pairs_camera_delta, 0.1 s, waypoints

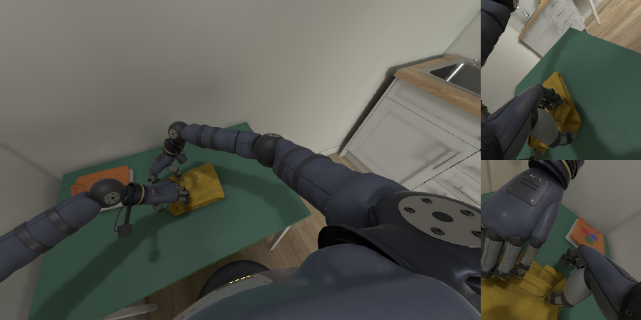R -284 84 670, 4 68 73, -91 32 -25, 60, tips 15 9 124, 21 85 125, 4 84 125, -13 84 122, -27 87 109. L -237 164 605, -4 53 85, -91 32 -24, 60, tips 15 -9 124, 21 -84 125, 4 -84 125, -13 -84 122, -27 -87 109. Base. Head -23 52. Camera 631, 0 -61 -79

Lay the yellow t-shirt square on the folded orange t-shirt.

R: position x=-2 y=+5 z=+1 rotation rx=+0.2 ry=+0.0 rz=-0.2 thumb thumb_x=+0 thumb_y=+0 thumb_z=+0 index index_x=+0 index_y=+0 index_z=+0 middle middle_x=+0 middle_y=+0 middle_z=+0 ring ring_x=+0 ring_y=+0 ring_z=+0 little little_x=+0 little_y=+0 little_z=+0 | L: position x=+2 y=-4 z=-5 rotation rx=+0.0 ry=+0.1 rz=+0.0 grip=+1 thumb thumb_x=+0 thumb_y=+1 thumb_z=+0 index index_x=+0 index_y=-1 index_z=+0 middle middle_x=+0 middle_y=+1 middle_z=+1 ring ring_x=+0 ring_y=+0 ring_z=+0 little little_x=+0 little_y=+0 little_z=+0 | base forward=+0 left=+0 turn_left=+0.0
